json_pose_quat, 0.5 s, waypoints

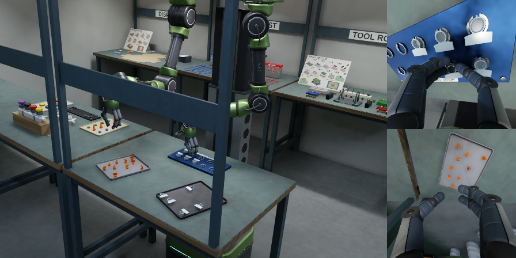R 563 -260 1048, 0 0 -100, -10 100 0, 26, tips 0 -22 145, 12 21 147, -12 21 147. L 221 -15 855, 5 28 -96, -37 -89 -28, 12, tips 0 17 145, 12 -11 146, -12 -14 147. Base. Camera 1707 1076 1727, -75 -55 -37, -60 80 4
{"right": {"position": [0.563, -0.260, 1.048], "rotation": [0.002, 0.049, -0.999, -0.001], "gripper": 0.026, "thumb": [0.000, -0.022, 0.145], "index": [0.012, 0.021, 0.147], "middle": [-0.012, 0.021, 0.147]}, "left": {"position": [0.221, -0.015, 0.855], "rotation": [0.143, -0.971, 0.191, 0.001], "gripper": 0.012, "thumb": [0.000, 0.017, 0.145], "index": [0.012, -0.011, 0.146], "middle": [-0.012, -0.014, 0.147]}, "base": [0.000, 0.000, 0.000]}

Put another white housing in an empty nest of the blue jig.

{"right": {"position": [0.564, -0.260, 1.048], "rotation": [-0.003, 0.049, -0.999, 0.001]}, "left": {"position": [0.221, -0.010, 0.852], "rotation": [0.027, -0.982, 0.189, -0.010], "gripper": 0.000, "thumb": [0.000, 0.014, 0.144], "index": [0.012, -0.012, 0.146], "middle": [-0.012, -0.010, 0.145]}}
